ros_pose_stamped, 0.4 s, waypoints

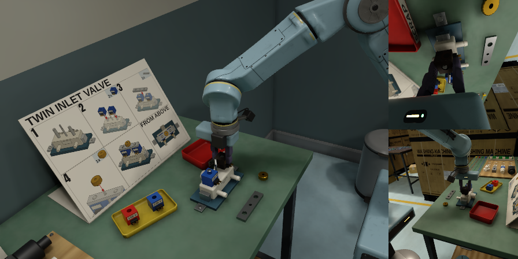R 512 238 85, 0 1 -100, -100 -2 0, 29. Base. Camera 160 803 603, 53 -66 -53, -82 -57 -11
pose: {position: {x: 0.5123, y: 0.2383, z: 0.0849}, orientation: {x: -0.713, y: 0.701, z: 0.002, w: 0.002}}
gripper: {position: 0.0291}
base: {forward: 0.0000, left: 0.0000, turn_left: 0.000}

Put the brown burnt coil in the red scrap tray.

pose: {position: {x: 0.5170, y: 0.2348, z: 0.1210}, orientation: {x: -0.714, y: 0.701, z: 0.002, w: 0.002}}
gripper: {position: 0.0195}
